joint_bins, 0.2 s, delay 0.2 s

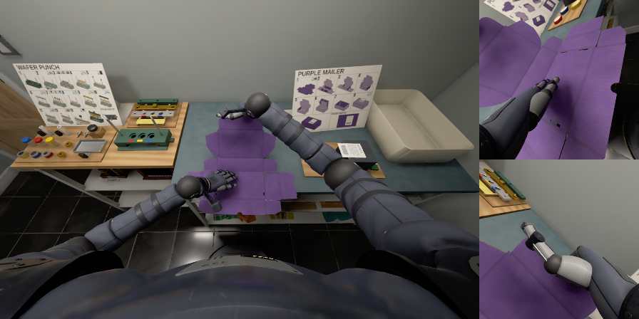R joints 49 13 -52 86 20 -75 39, 633 -17 1040, 7 1 -100, 98 21 8, 0, tips 115 44 45, 19 34 107, 5 38 106, -9 36 102, -33 99 105. L joints 11 35 -51 115 21 -62 17, 381 86 878, -5 5 -100, -76 64 8, 30, tips 56 -104 74, 27 -143 97, 5 -154 101, -18 -145 97, -40 -122 85. Torso joints 850. Base. Head 0 57. Camera 119 0 1548, 54 0 -84, 0 -100 0

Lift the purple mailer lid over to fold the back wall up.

127 126 128 149 133 102 134 0 128 128 128 129 129 128 128 128 128 128 128 128 128 128 128 128 128 128 128 128 128 128 40 128 128 128 128 128 128 128 128 128 128 128 128 128 128 128 128 128 128 128 128 128
